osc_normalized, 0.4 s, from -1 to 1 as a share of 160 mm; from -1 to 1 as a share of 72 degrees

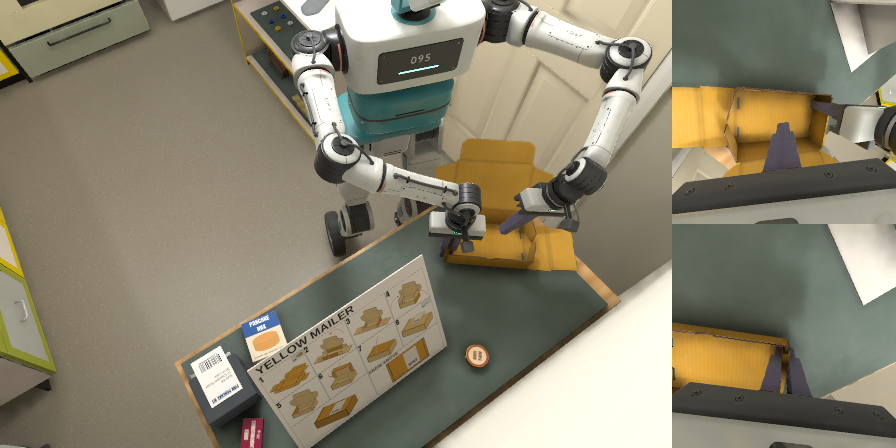R 481 10 830, 0 0 -100, -34 -94 0, 9. L 493 147 919, -13 -34 -93, -7 -93 35, 0. Base. Camera 944 -375 1961, -48 9 -87, 24 97 -3

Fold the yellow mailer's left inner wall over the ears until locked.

[-0.006, -0.002, -0.006, 0.000, 0.000, 0.000, 0.93, -0.226, -0.333, -0.040, -0.084, -0.053, -0.169, 1.00, 0.000, 0.000, 0.000]
